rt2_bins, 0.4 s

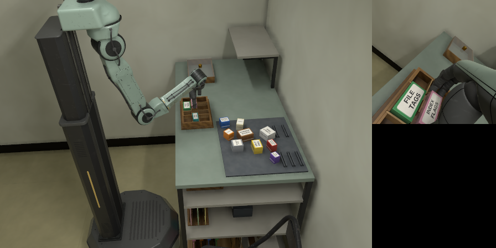R 437 324 77, -1 0 -100, -2 100 0, 69, tips 20 11 149, 31 99 150, 8 98 150, -14 51 68. Base. Camera 359 -1313 1178, 1 79 -61, 100 -5 -5

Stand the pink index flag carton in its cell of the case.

0 128 128 126 128 128 128 100 127 121 128 128 131 128 128 133 129 128 128 128 128 128 128
